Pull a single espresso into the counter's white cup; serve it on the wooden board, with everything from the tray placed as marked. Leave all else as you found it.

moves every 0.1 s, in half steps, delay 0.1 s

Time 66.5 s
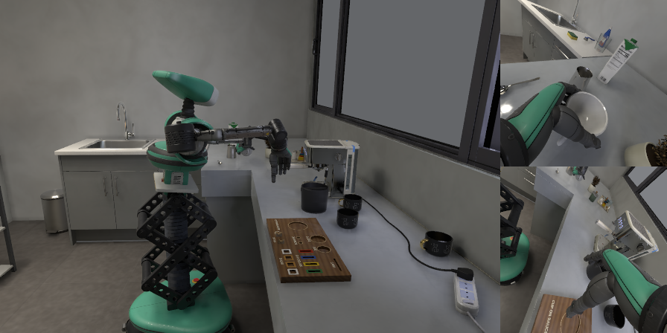C514 R526585555500600500520500598096t515488623i521606624m504606625r487607622l472604602e445541508 L492610812539550577591491460088t516509624i520405625m504406625r487409621l472412609e415586752

L459490418e457532485
L463494429e466532482
L471494443e474528483
L481496464e485522486
Le493514493
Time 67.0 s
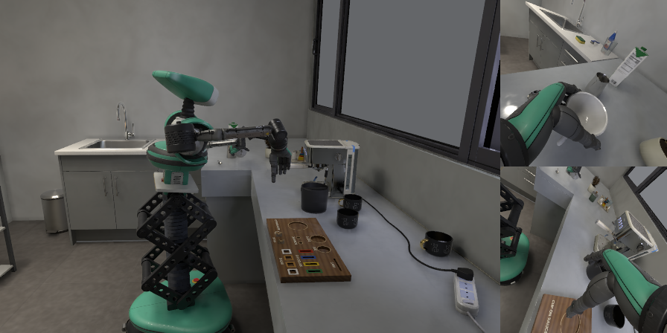C514 R526585555500600500520500598096t515488623i521606624m504606625r487607622l472604602e445541508 L482608793539550577591491460090t515511623i520405625m504406625r487409621l472412609e405595748

L497500497t499476504i501513501
hold
hold
B500498500
B500495499
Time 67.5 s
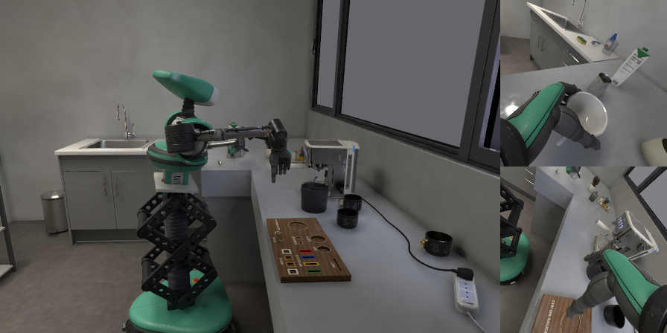C514 R526585555500600500520500598096t515488623i521606624m504606625r487607622l472604602e445541508 L482609793539550577591491460089t514510623i521405625m504406625r487409621l472412609e404595747

B500489499
L502496496 B499483498
B499477498
B498472497
B498467497
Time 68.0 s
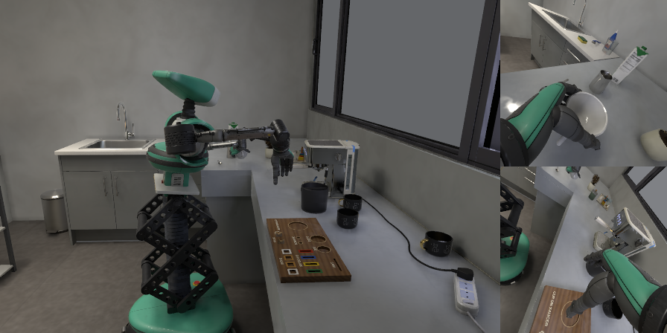C514 R528585545500600500521500598096t515488623i521606624m504606625r487607622l472604602e447541499 L486609784540550577591491459089t514510623i521405625m504406625r487409621l472412609e408595738

Lt501477504i500513501m500515499r500503501 B498463496
B499458496
B498454496
B497449495
B497446494
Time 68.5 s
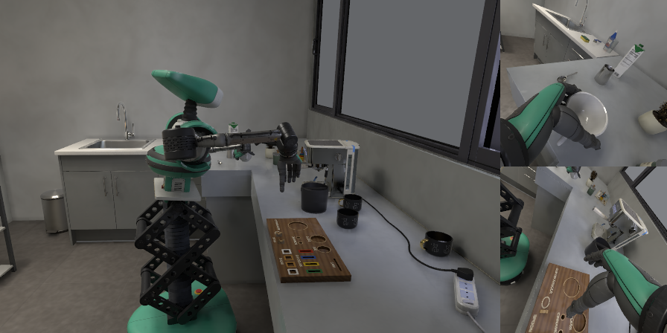C514 R533585525500600500522500598096t515488623i521606624m504606625r487607622l472604602e450541482 L493609764541550576590491458089t515510624i521405625m504407626r487409622l472412609e414595722

B497443494
B497442495
B497440494
Lt500478504r500502500 B497438494
B497437494
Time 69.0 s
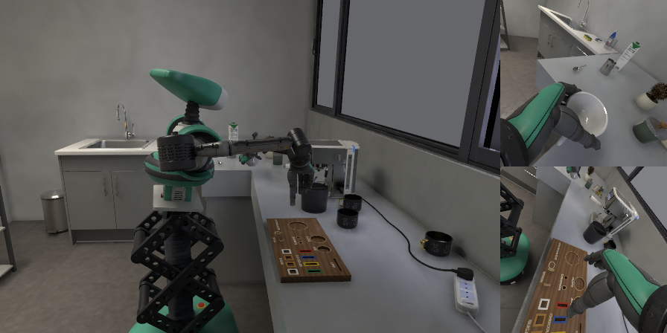C514 R539585490500600500525500597096t515488623i521606624m504606625r487607622l472604602e455541447 L505609730542550576589491456089t515510624i521405625m504407626r487409622l472412609e425595687

B497437494
B497437493
B497438493
B497440494
B497442495
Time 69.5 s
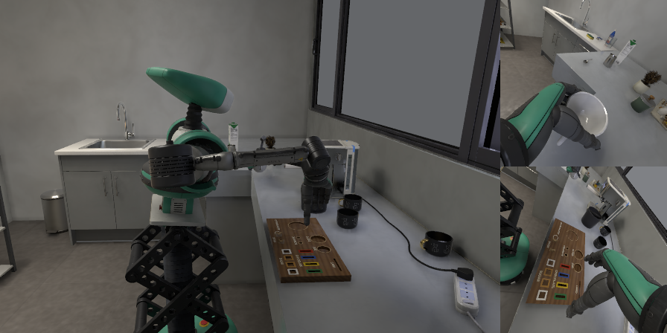C514 R544585455500600500527500596096t515488623i521606624m504606625r487607622l472604602e460541415 L516609696544550575588491454089t515510623i521405625m504407626r487409622l472412609e435595656

Lt500479504 B497444495
B498447495
B498451495
B498455495
B498459496
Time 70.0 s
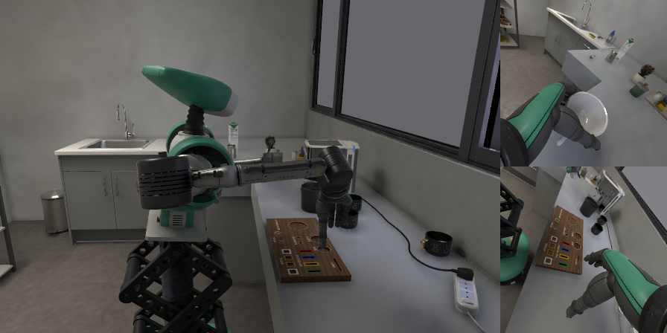C514 R548585427500600500528500596096t515488623i521606624m504606625r487607622l472604602e463541388 L524609668545550574587491452090t515511623i521405625m504407626r487409622l472412609e443595630

B498463496
B498468497
B499474497
B499480498
B500485498
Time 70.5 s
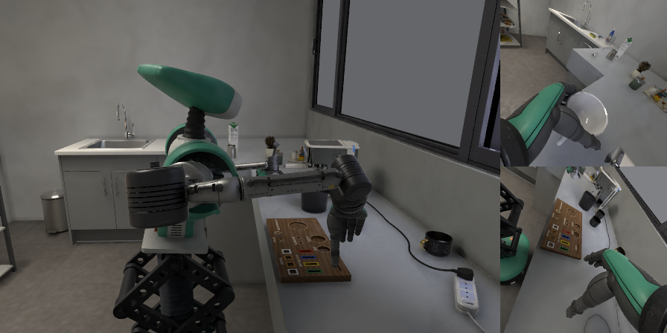C514 R550585411500600501529499596096t515488623i521606624m504606625r487607622l472604602e464541374 L528608653546550573587491452090t515511623i521405625m504407626r487409622l472412609e446595616

B500490499
hold
hold
hold
hold
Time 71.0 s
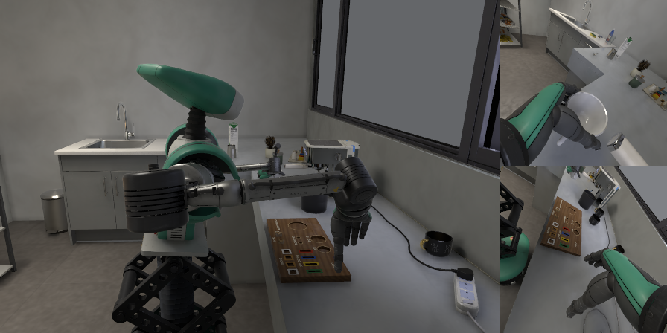C514 R550585409500600500530500595096t515488623i521606624m504606625r487607622l472604602e465541370 L529609650546550573587491451090t515511623i521405625m504407626r487409622l472412609e448595612

hold
hold
L515492484500502497500e518572449
L511494477500500500500e532616407
L503500473500496503500e530592417
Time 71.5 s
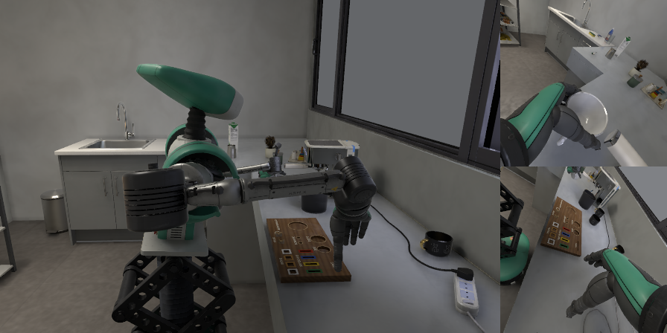C514 R550585409500600500530500595096t515488623i521606624m504606625r487607622l472604602e465541370 L531608648548550572586490450090t515511623i521405625m504407626r487409622l472412609e449600609

L511500458e530548444
L531502432501502499500e539540444
L546502416500504500500e555546424
L559494415e572542412
L570490440501500499500e581524417
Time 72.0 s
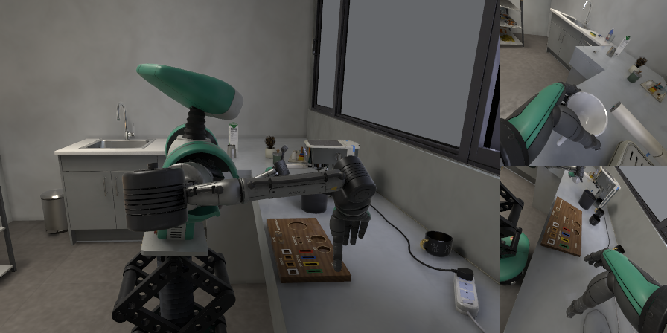C514 R550585409500600500530500595096t515488623i521606624m504606625r487607622l472604602e465541370 L539609632546551572587491451090t515511623i521405625m504407626r487409622l472412609e463619585

L578492473501498499500e585506430
L574494501e575494446
L562498512e563488460
L541498509e540490475
L518498505e516494488
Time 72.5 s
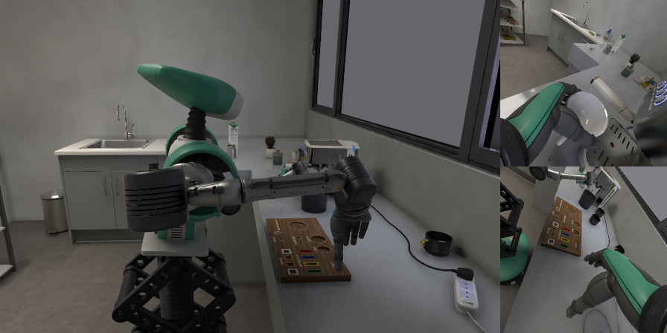C514 R551585409500600500530500595096t515488623i521606624m504606625r487607622l472604602e465541370 L556608630546551573587491452090t515511623i521405625m504407626r487409622l472412609e481618572

Le501500499
Lt501479504i500514501m500515499
hold
hold
L497498500
hold
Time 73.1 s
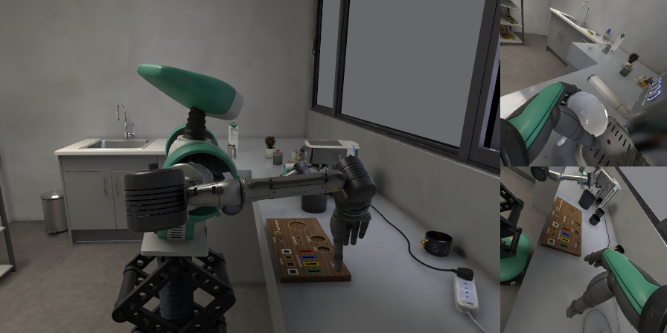C514 R550585408500600500530500595096t515488623i521606624m504606625r487607622l472604602e465542370 L556608630546550573587491452089t515511623i521405625m504407626r487409622l472412609e481618571

L499498501
L499498501
hold
hold
L511498503
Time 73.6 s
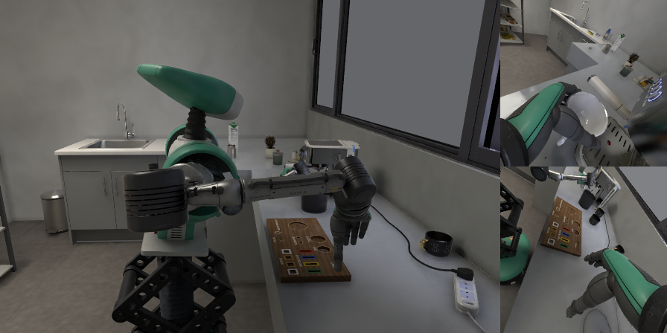C514 R550585408500600500530500595096t515488623i521606624m504606625r487607622l472604602e465542370 L556608630546550573587491452089t515511623i521405625m504407626r487409622l472412609e481618571

L525498507
L540498512
L553498514
L561496518
L561496518
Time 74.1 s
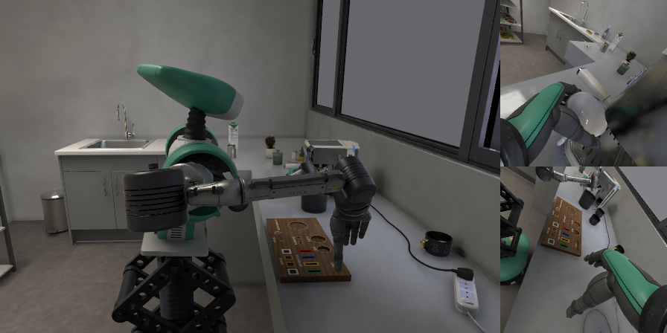C514 R550585408500600500530500595096t515488623i521606624m504606625r487607622l472604602e465542370 L567608633546551573587491452089t515511623i521405625m504407626r487409622l472412609e490612571

L556498520
L547500520500500500500
L533504519
L519504518
L506504513
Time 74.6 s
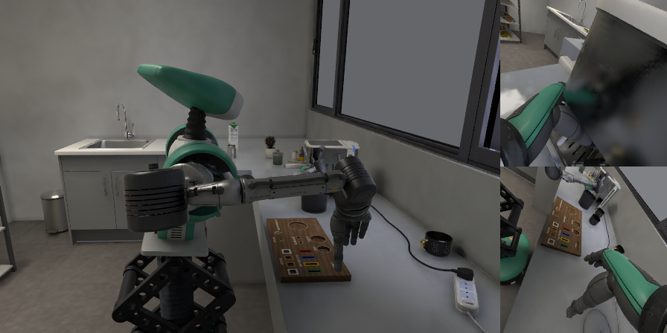C514 R550585408500600500530500595096t515488623i521606624m504606625r487607622l472604602e465542370 L578609638545551573587491452089t515511623i521406625m504407626r487409622l472412609e499604571

hold
hold
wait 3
L501498501
L503500506
L503502506
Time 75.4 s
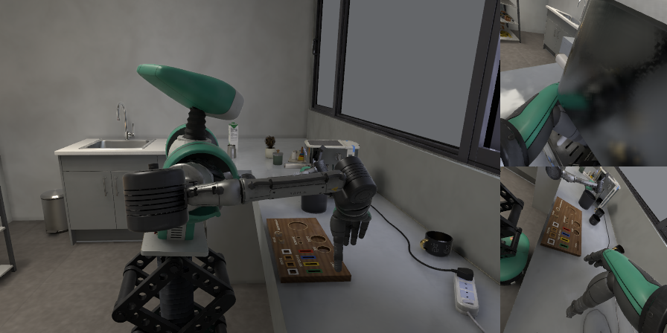C514 R550585408500600500530500595096t515488623i521606624m504606625r487607622l472604602e465542370 L578609639546551573587491452089t515511623i521406625m504407626r487409622l472412609e499603572

L503504506
L501504501
L500506500t499479504
L499506499
L499506499
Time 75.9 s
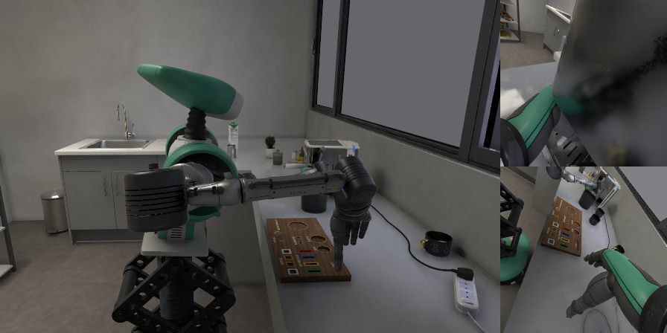C514 R550585408500600500530500595096t515488623i521606624m504606625r487607622l472604602e465542370 L579611640546551573587491452089t515511623i521406625m504407626r487409622l472412609e500603572

L499508499
L500498500
hold
hold
hold
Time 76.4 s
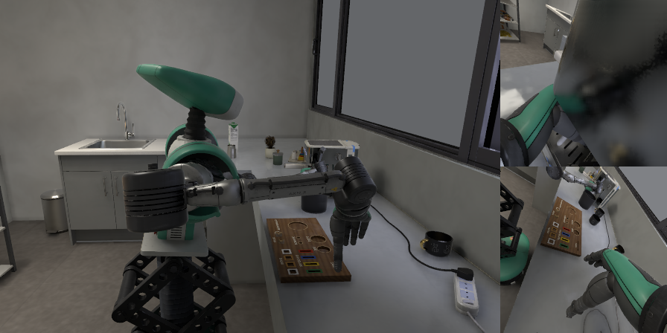C514 R550585408500600500530500595096t515488623i521606624m504606625r487607622l472604602e465542370 L579611640546551573587491452090t515511623i521406625m504407626r487409622l472412609e500603572

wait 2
Lt500489503i500507501m500508500r500501500
Lt501500500i500501500m500501500r500501500
Lt500500499i500499500m500499500r500499500l500499500
Lt500499500i500498500m500498500r500498500l500498500
Lt500501499i500498500m500498500r500497500l500497499
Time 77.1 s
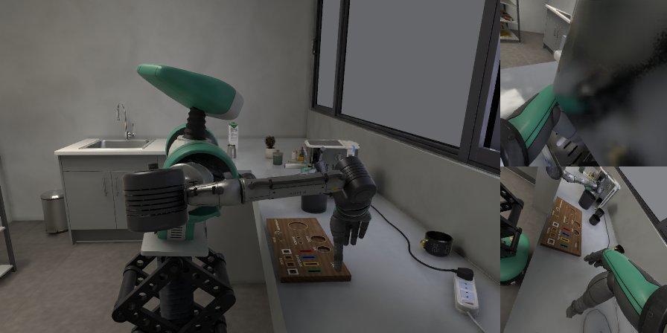C514 R550585408500600500530500595096t515488623i521606624m504606625r487607622l472604602e465542370 L579611640546551573587491452093t515513622i521404625m504405626r487408622l472411609e500603572

Lt500503498i500497500m500497500r500496500l500497499
L500500500t500508496i500489498m500487499r500489500l500492497
Lt499508496i500487496m500485497r500485497l500486494
Lt500505497r500486497l499482490
Lt500501500i500496498r500491497
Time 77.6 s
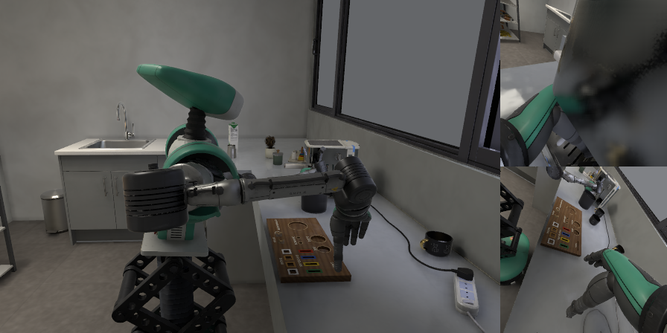C514 R550585408500600500530500595096t515488623i521606624m504606625r487607622l472604602e465542370 L579611640546551573587491452096t515521618i521390622m504390623r487392620l472398604e500603572

L495498494t500498501
L485494484t500497502l499494496
L472490471t500497502l500496498
L461488460l500497498
L455484452l501500500
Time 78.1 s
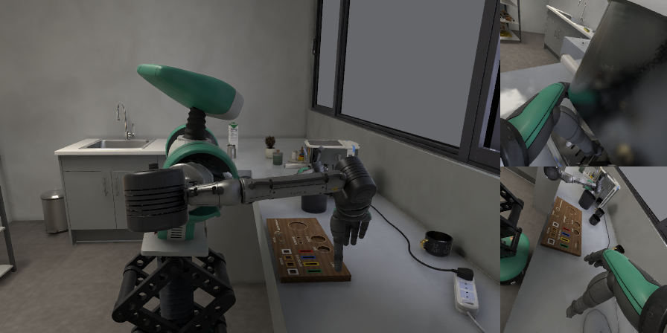C514 R550585408500600500530500595096t515488623i521606624m504606625r487607622l472604602e465542370 L574609635546551573587491452096t515518620i521389621m504389623r487388619l472390599e495608570

L452484449l500501500
L451484448
L451484448
L446480449l500499500
L441478448500500500500
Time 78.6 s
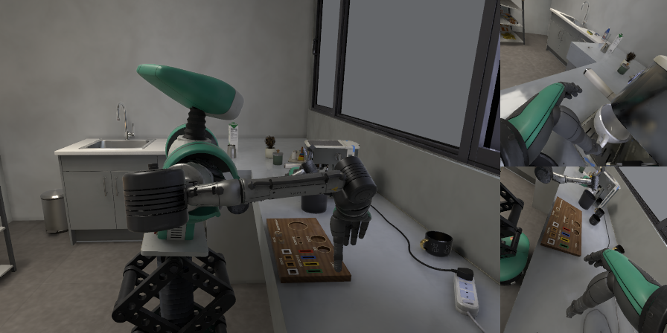C514 R550585408500600500530500595096t515488623i521606624m504606625r487607622l472604602e465542370 L561605622546551573587491452096t515517621i521389621m504389623r487388619l472391599e486617566

L439470471503506500500e454524509
L443458514506516500500
L451450557507522499500e447516534
L461450586507524499500e455512527
L468452599508526500500
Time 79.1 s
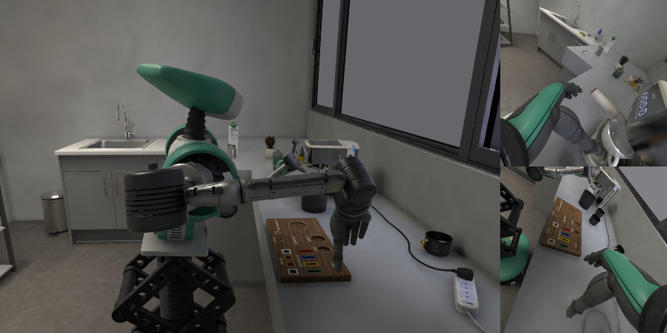C514 R550585408500600500530500595096t515488623i521606624m504606625r487607622l472604602e465541370 L548595628557547567579492439096t515517621i521389621m504389623r487388618l472391599e474622572

L469452600510526499500
L469452600510526499500
L472450600510526499500
L488454591507524499500e476482551
L518462575507520499500e499476547
